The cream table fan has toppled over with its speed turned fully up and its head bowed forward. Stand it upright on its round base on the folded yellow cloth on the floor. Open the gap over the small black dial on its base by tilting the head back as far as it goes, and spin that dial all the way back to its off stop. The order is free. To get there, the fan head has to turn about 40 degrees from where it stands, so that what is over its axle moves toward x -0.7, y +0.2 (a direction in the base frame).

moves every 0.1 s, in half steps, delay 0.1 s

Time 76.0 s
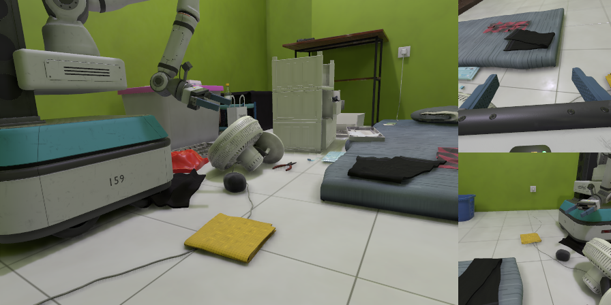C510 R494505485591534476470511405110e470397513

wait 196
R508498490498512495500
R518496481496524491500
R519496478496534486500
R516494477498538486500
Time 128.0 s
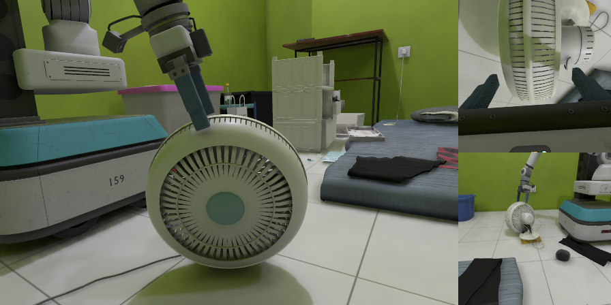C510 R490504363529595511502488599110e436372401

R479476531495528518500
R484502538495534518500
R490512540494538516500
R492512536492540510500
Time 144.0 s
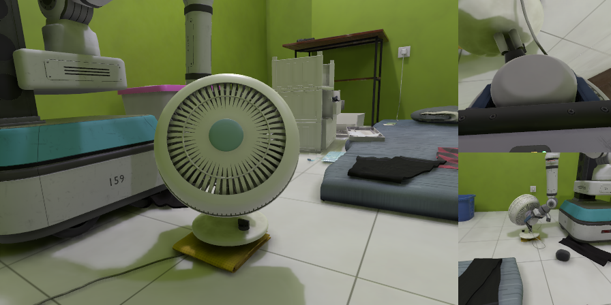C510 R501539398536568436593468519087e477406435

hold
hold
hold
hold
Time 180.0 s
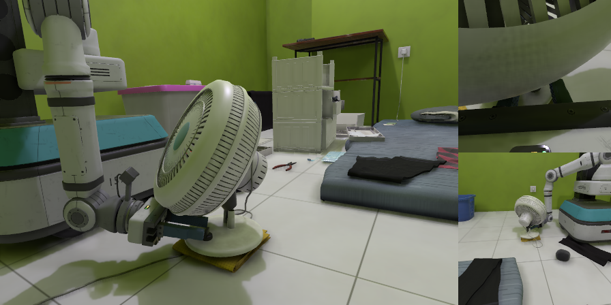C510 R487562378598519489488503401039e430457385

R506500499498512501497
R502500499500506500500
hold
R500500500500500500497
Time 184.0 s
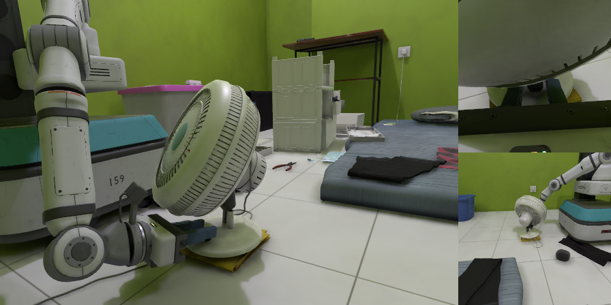C510 R488562380575516565565503424031e421475389

hold
hold
hold
hold
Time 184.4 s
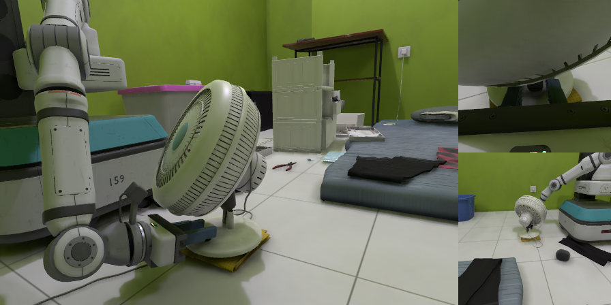C510 R488562380575516565565503424031e421475389

hold
hold
hold
hold
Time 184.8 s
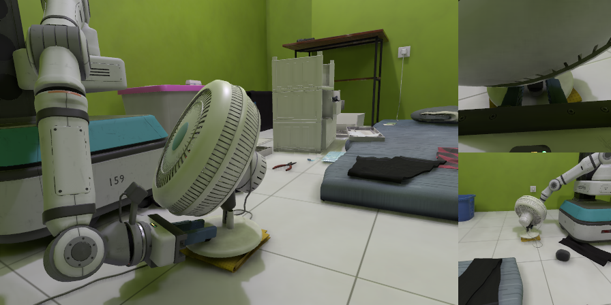C510 R488562380575516565565503424031e421475389

hold
hold
hold
hold
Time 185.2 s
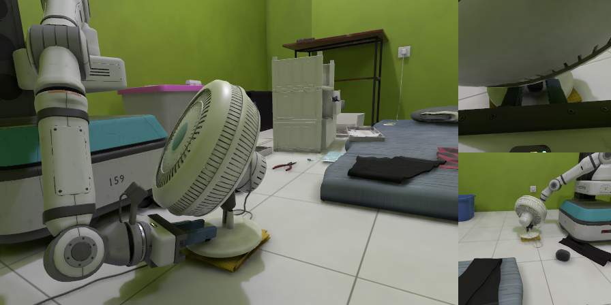C510 R488562380575516565565503424031e421475389

hold
hold
hold
hold
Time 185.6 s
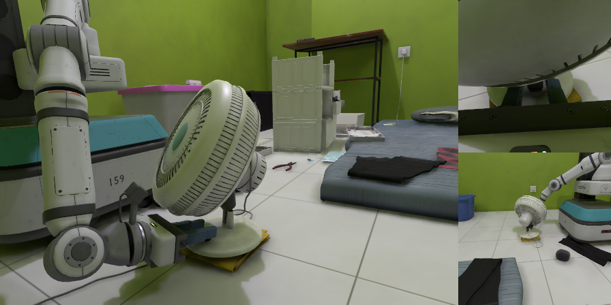C510 R488562380575516565565503424031e421475389

hold
hold
hold
hold
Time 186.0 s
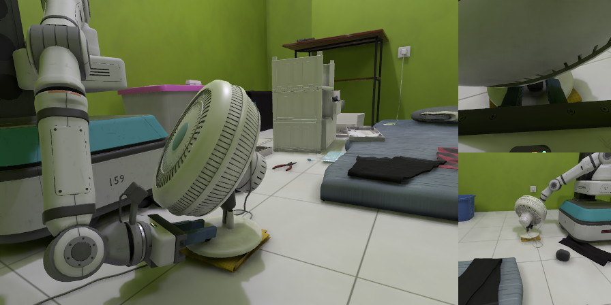C510 R488562380575516565565503424031e421475389

hold
hold
hold
hold
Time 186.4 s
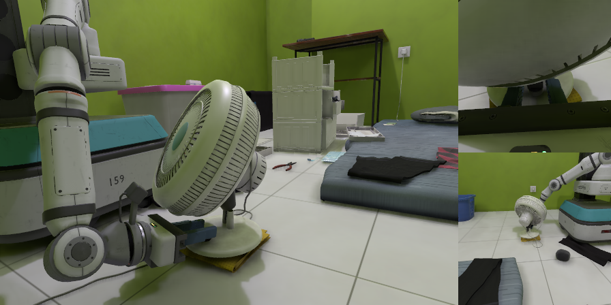C510 R488562380575516565565503424031e421475389

hold
hold
hold
hold
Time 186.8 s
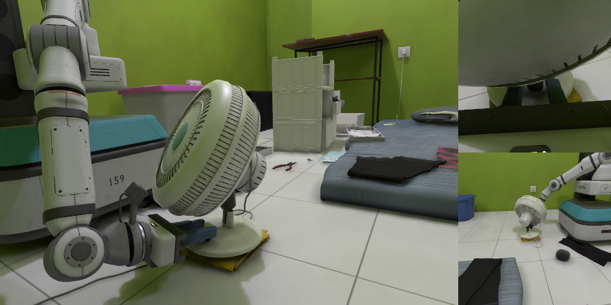C510 R488562380575516565565503424031e421475389

hold
hold
hold
hold
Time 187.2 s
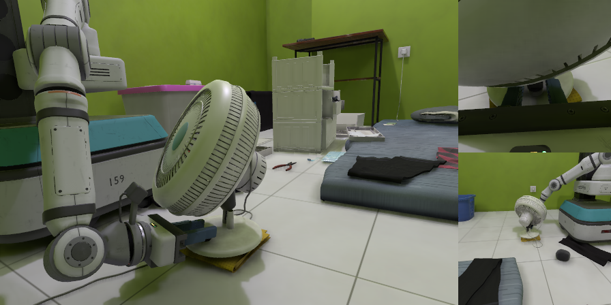C510 R488562380575516565565503424031e421475389

hold
hold
R502500499500514500509
R503500497500528500500
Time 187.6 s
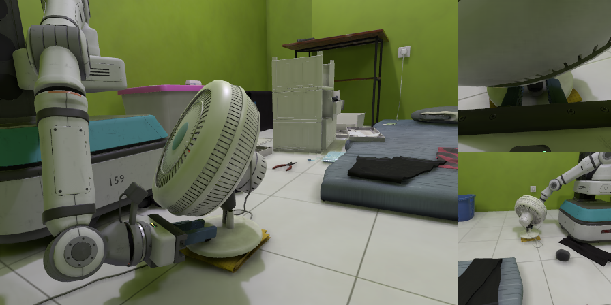C510 R488562380575516564565503424031e421473388

R503498497500536500500
R503500497498538501500
R503500497498538501500
R501500497501538502500
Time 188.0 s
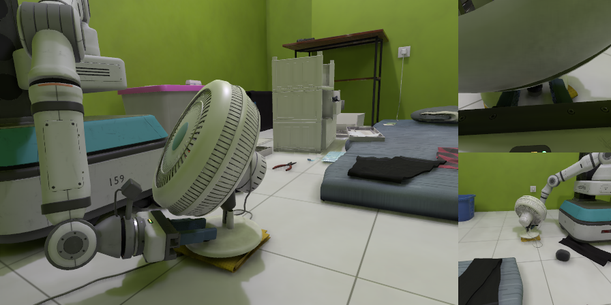C510 R489562379589517543543503410040e422464383

R501500497501536502500
R501498497500536500500
R501500497500538500500
R501500497498538501500
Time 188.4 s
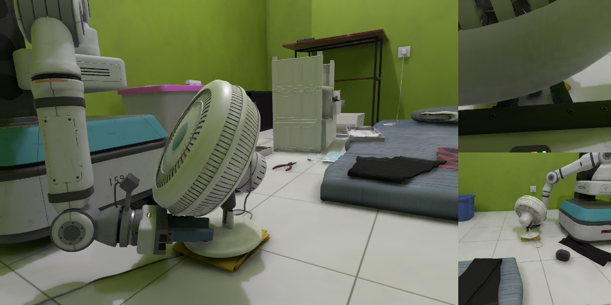C510 R489562379597518519518503402040e424459382

R503500497498538501500
R501500497500536500497
R501500497500536500500
R500500496500536500500
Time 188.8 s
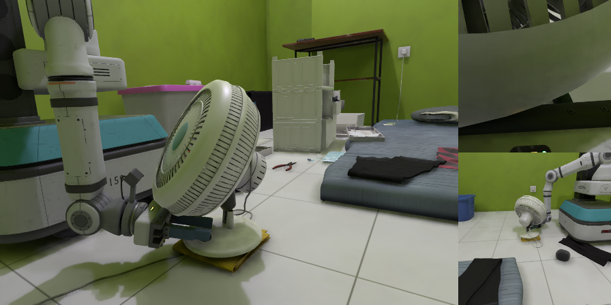C510 R489562378598519493492503400040e430457385

R501500497500524500497
R500500500500510500497
hold
R500500500500500500497
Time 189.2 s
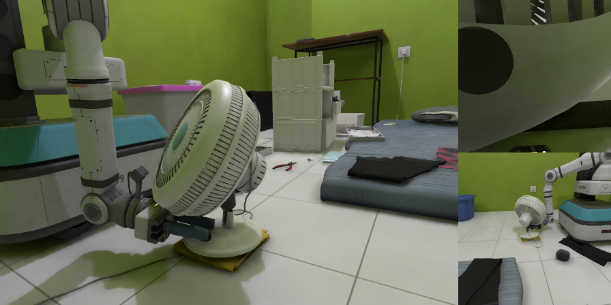C510 R489562378596519479478503402034e433457386

hold
R500500500500500500497
hold
R500500500500498500497
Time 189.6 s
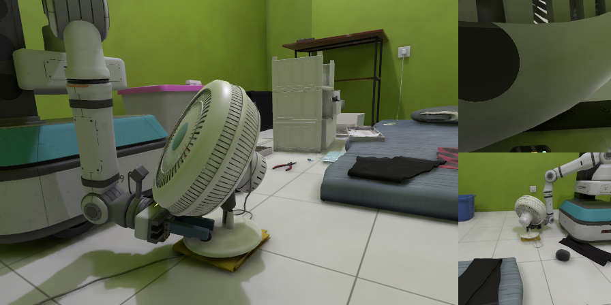C510 R489562378596519479478503402028e433457387

hold
R500498500500500500497
hold
R500500500500500500497
